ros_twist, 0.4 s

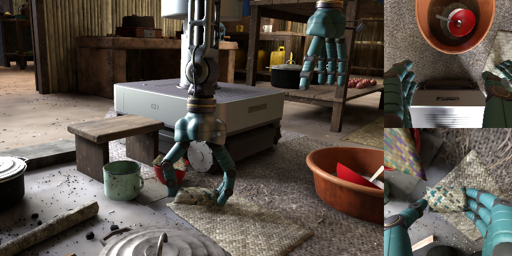R 415 -465 55, 7 -6 -100, 80 60 1, 120, tips 0 -78 232, 37 65 235, 0 71 235, -37 69 235. L 552 0 366, 0 0 -100, 0 -100 0, 202, tips 0 120 232, 37 -117 234, 0 -117 234, -37 -117 234. Camera 1002 -1168 478, -64 73 -25, 74 67 3

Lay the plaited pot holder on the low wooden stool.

right_twist: {linear: {x: -0.003, y: -0.003, z: 0.081}, angular: {x: 0.00, y: 0.00, z: 0.00}}
right_gripper: {position: 0.105}
right_thumb: {thumb_x: 0.000, thumb_y: 0.000, thumb_z: 0.000}
right_index: {index_x: 0.000, index_y: 0.000, index_z: 0.000}
right_middle: {middle_x: 0.000, middle_y: 0.000, middle_z: 0.000}
right_ring: {ring_x: 0.000, ring_y: 0.000, ring_z: 0.000}
left_twist: {linear: {x: -0.001, y: 0.001, z: 0.001}, angular: {x: 0.00, y: 0.00, z: 0.00}}
left_gripper: {position: 0.202}
left_thumb: {thumb_x: 0.000, thumb_y: 0.000, thumb_z: 0.000}
left_index: {index_x: 0.000, index_y: 0.000, index_z: 0.000}
left_middle: {middle_x: 0.000, middle_y: 0.000, middle_z: 0.000}
left_ring: {ring_x: 0.000, ring_y: 0.000, ring_z: 0.000}
